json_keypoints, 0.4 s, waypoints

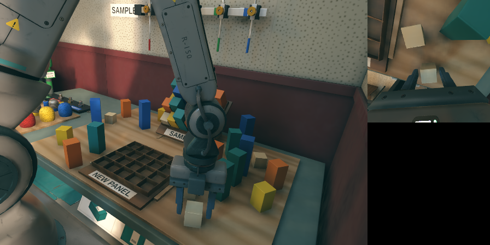R 360 -144 40, 0 0 -100, 43 -90 0, 54. Base. Camera 10 -317 408, 79 49 -38, 55 -83 7
{"arm": {"points": [360.4, -143.9, 160.4, 344.4, -110.3, 40.3, 376.3, -177.6, 40.4]}, "base": [0.0, 0.0, 0.000]}

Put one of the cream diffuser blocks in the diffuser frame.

{"arm": {"points": [360.0, -143.9, 160.4, 351.1, -124.8, 40.3, 369.2, -163.2, 40.4]}, "base": [-0.3, 0.0, 0.000]}
